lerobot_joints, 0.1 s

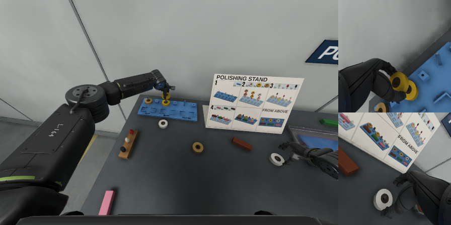R joints 103 119 -121 123 46 -48 47, 324 -515 54, 0 0 -100, 89 -45 0, 68, tips 13 -1 105, 20 80 106, 5 80 105, -8 33 55, -18 33 49. L joints 86 10 -100 55 66 -47 46, 699 18 96, 3 -3 -100, -98 20 -3, 45, tips 14 -9 104, 20 -67 105, 5 -67 105, -8 -36 47, -18 -35 43. Torso joints 740. Base. Head 0 48. Camera 132 -2 558, 67 0 -74, 0 -100 0
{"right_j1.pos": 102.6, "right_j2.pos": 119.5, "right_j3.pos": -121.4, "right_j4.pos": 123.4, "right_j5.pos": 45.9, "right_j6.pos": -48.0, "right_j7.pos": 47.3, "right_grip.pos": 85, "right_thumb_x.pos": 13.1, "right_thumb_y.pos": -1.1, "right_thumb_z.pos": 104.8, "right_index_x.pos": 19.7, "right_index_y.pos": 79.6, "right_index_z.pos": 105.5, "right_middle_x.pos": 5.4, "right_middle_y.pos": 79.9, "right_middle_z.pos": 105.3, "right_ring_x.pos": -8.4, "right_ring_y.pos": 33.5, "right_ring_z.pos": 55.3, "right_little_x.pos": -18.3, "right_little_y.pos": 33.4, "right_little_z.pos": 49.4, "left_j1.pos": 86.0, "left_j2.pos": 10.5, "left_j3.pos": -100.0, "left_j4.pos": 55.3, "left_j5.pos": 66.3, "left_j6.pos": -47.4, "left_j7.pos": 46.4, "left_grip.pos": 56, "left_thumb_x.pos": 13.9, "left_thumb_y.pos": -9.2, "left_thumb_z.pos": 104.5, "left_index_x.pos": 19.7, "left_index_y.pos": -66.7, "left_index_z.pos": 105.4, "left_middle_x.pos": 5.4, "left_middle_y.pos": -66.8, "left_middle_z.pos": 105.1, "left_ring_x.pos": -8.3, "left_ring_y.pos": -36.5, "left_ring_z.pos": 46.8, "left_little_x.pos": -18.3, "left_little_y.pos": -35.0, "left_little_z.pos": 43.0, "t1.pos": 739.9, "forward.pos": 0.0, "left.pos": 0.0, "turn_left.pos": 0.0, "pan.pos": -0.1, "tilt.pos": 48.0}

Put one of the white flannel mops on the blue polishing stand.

{"right_j1.pos": 102.7, "right_j2.pos": 119.4, "right_j3.pos": -121.7, "right_j4.pos": 123.3, "right_j5.pos": 45.7, "right_j6.pos": -47.9, "right_j7.pos": 47.5, "right_grip.pos": 85, "right_thumb_x.pos": 13.2, "right_thumb_y.pos": -1.8, "right_thumb_z.pos": 104.7, "right_index_x.pos": 19.6, "right_index_y.pos": 79.7, "right_index_z.pos": 105.5, "right_middle_x.pos": 5.4, "right_middle_y.pos": 80.6, "right_middle_z.pos": 105.3, "right_ring_x.pos": -8.6, "right_ring_y.pos": 33.6, "right_ring_z.pos": 54.9, "right_little_x.pos": -18.2, "right_little_y.pos": 33.4, "right_little_z.pos": 49.4, "left_j1.pos": 85.9, "left_j2.pos": 10.5, "left_j3.pos": -100.0, "left_j4.pos": 55.3, "left_j5.pos": 66.2, "left_j6.pos": -47.3, "left_j7.pos": 46.5, "left_grip.pos": 37, "left_thumb_x.pos": 13.9, "left_thumb_y.pos": -19.2, "left_thumb_z.pos": 103.5, "left_index_x.pos": 19.8, "left_index_y.pos": -60.6, "left_index_z.pos": 104.6, "left_middle_x.pos": 5.4, "left_middle_y.pos": -62.8, "left_middle_z.pos": 104.2, "left_ring_x.pos": -8.4, "left_ring_y.pos": -35.8, "left_ring_z.pos": 47.4, "left_little_x.pos": -18.0, "left_little_y.pos": -35.0, "left_little_z.pos": 43.1, "t1.pos": 739.9, "forward.pos": 0.0, "left.pos": 0.2, "turn_left.pos": 0.0, "pan.pos": -0.1, "tilt.pos": 48.0}
